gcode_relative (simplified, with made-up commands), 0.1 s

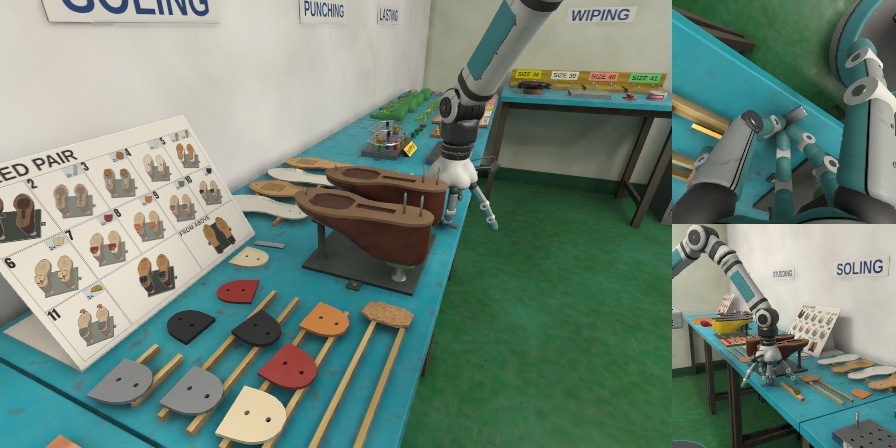R 426 -452 817, 0 0 -100, 35 94 0, 4, tips 0 -11 145, 99 -32 140, 7 7 146, -6 7 146, -100 -32 139. Base. Camera 356 332 1209, 36 -80 -48, -92 -40 -1

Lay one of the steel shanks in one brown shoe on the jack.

G91 G1 X-0.5 Y0.2 Z2.0 A0.0 B0.0 C0.0 S0.0
